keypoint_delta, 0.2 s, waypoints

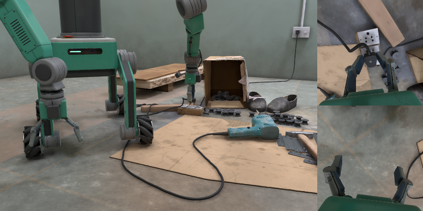R -305 319 823, 0 100 0, 96 0 29, 116. L 167 332 1491, -1 100 1, 36 -1 93, 34. Base. Camera 418, 0 24 97, 100 0 0

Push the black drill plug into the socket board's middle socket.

R500500500500500501500500501 L499510500488500469513499532 B500500499
